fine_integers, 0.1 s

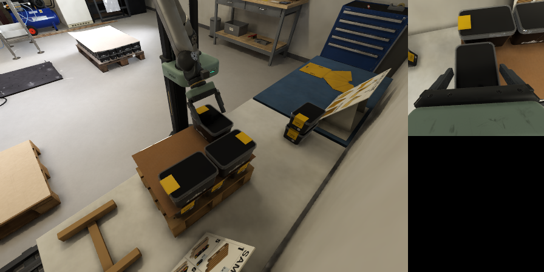R 537 -282 1017, 67 -7 -74, -10 -100 0, 110. Base. Camera 924 -679 1484, -51 47 -73, 68 74 0
53653,-28193,101711,28972,-1430,11104,11000,0,0,0

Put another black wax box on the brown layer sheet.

54204,-27015,104612,29138,-802,11168,11000,2,-22,1
